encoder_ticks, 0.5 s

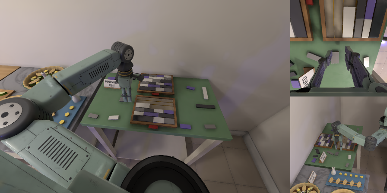R joints -92 100 83 110 76 96 55, 585 268 854, -5 -1 -100, -96 -27 5, 38. Torso joints 586. Base. Head 22 48. Camera 229 29 1314, 62 25 -74, 37 -93 0
996,3186,2988,3303,2918,3137,2679,38,586,0,0,2048,2294,2594

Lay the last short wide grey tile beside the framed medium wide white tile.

968,3164,3006,3285,2964,3107,2725,38,586,0,0,2048,2293,2594
